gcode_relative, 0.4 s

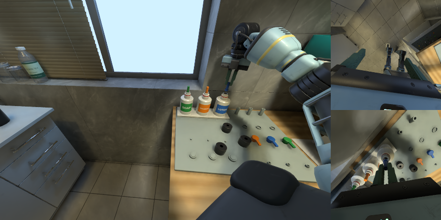R 499 -617 220, -1 0 -100, -93 -38 1, 11. L 362 236 351, 0 0 -100, 0 -100 0, 110. Base. Head -33 36. Camera 209 -47 457, 68 -44 -59, -54 -84 0

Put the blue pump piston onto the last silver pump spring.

T1 G91 G1 X-0.3 Y0.3 Z-23.3 A-0.3 B0.3 C0.0 S8.3
